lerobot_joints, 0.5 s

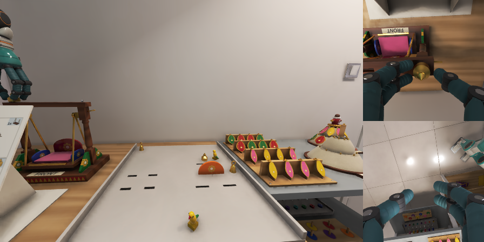R joints 4 146 -4 104 -35 71 56, 363 -407 328, 1 1 -100, -65 76 0, 29, tips 0 -24 145, 12 23 146, -12 23 147. L joints 65 137 -94 65 -50 84 72, 52 775 290, 0 -1 -100, -69 72 0, 30, tips 0 24 145, 12 -23 147, -12 -24 146. Torso joints 478. Base. Head 46 11. Camera 173 67 286, 68 70 -20, 72 -70 0
{"right_j1.pos": 4.4, "right_j2.pos": 145.9, "right_j3.pos": -3.6, "right_j4.pos": 103.8, "right_j5.pos": -35.1, "right_j6.pos": 70.5, "right_j7.pos": 55.8, "right_grip.pos": 23, "right_thumb_x.pos": 0.0, "right_thumb_y.pos": -23.7, "right_thumb_z.pos": 145.3, "right_index_x.pos": 11.5, "right_index_y.pos": 22.7, "right_index_z.pos": 146.3, "right_middle_x.pos": -11.5, "right_middle_y.pos": 22.9, "right_middle_z.pos": 146.7, "left_j1.pos": 65.4, "left_j2.pos": 137.4, "left_j3.pos": -94.0, "left_j4.pos": 64.6, "left_j5.pos": -50.2, "left_j6.pos": 83.7, "left_j7.pos": 72.2, "left_grip.pos": 24, "left_thumb_x.pos": 0.0, "left_thumb_y.pos": 23.9, "left_thumb_z.pos": 144.9, "left_index_x.pos": 11.5, "left_index_y.pos": -22.9, "left_index_z.pos": 146.6, "left_middle_x.pos": -11.5, "left_middle_y.pos": -23.6, "left_middle_z.pos": 146.4, "t1.pos": 477.6, "forward.pos": 0.0, "left.pos": 0.0, "turn_left.pos": 0.0, "pan.pos": 45.8, "tilt.pos": 11.5}

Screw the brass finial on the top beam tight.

{"right_j1.pos": 4.4, "right_j2.pos": 145.9, "right_j3.pos": -3.6, "right_j4.pos": 103.8, "right_j5.pos": -35.1, "right_j6.pos": 70.5, "right_j7.pos": 55.8, "right_grip.pos": 24, "right_thumb_x.pos": 0.0, "right_thumb_y.pos": -23.9, "right_thumb_z.pos": 145.6, "right_index_x.pos": 11.5, "right_index_y.pos": 23.0, "right_index_z.pos": 146.4, "right_middle_x.pos": -11.5, "right_middle_y.pos": 23.3, "right_middle_z.pos": 146.8, "left_j1.pos": 57.0, "left_j2.pos": 137.7, "left_j3.pos": -93.7, "left_j4.pos": 65.7, "left_j5.pos": -42.8, "left_j6.pos": 79.8, "left_j7.pos": 118.7, "left_grip.pos": 14, "left_thumb_x.pos": 0.0, "left_thumb_y.pos": 17.2, "left_thumb_z.pos": 144.9, "left_index_x.pos": 11.5, "left_index_y.pos": -14.9, "left_index_z.pos": 146.6, "left_middle_x.pos": -11.5, "left_middle_y.pos": -17.2, "left_middle_z.pos": 146.4, "t1.pos": 477.6, "forward.pos": 0.1, "left.pos": 0.0, "turn_left.pos": 0.0, "pan.pos": 45.6, "tilt.pos": 11.5}
